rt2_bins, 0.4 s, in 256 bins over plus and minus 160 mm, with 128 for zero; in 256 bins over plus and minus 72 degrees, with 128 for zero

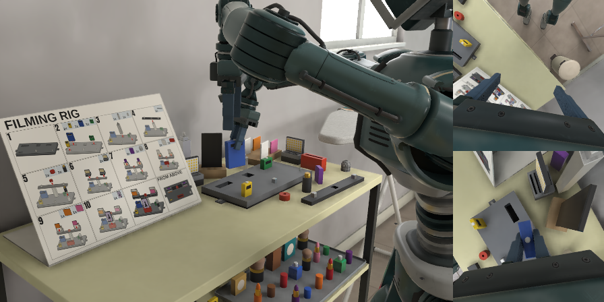R 467 -484 127, 24 22 -95, 64 -77 -1, 21. L 416 -12 323, 0 0 -100, 0 100 0, 110. Base. Camera 296 927 534, 13 -95 -29, -99 -14 1

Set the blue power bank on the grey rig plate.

0 140 176 118 130 124 152 217 128 128 128 128 128 128 0 128 128 128
